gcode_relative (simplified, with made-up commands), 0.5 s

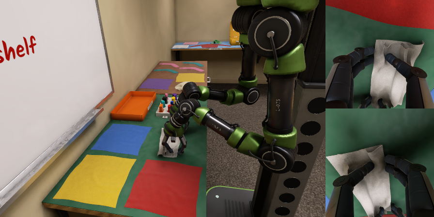R 391 -70 17, -2 0 -100, -100 3 2, 20, tips 0 -20 145, 12 18 146, -12 17 147. L 385 105 17, -2 0 -100, 100 4 -2, 22, tips 0 20 145, 12 -19 147, -12 -19 147. Base. Camera 252 822 614, 22 -86 -46, -98 -21 -6

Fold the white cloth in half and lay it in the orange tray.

T1 G91 G1 X2.3 Y0.8 Z0.0 A0.0 B0.0 C0.0 S10.1
T1 M100 (thumb) 0.0 5.9 -0.3
T1 M100 (index) 0.0 -5.1 0.3
T1 M100 (middle) 0.0 -5.2 0.3
T2 G91 G1 X2.4 Y0.0 Z-0.2 A0.0 B0.0 C0.0 S6.8
T2 M100 (thumb) 0.0 -6.6 0.4
T2 M100 (index) 0.0 6.9 -0.1
T2 M100 (middle) 0.0 7.0 -0.1
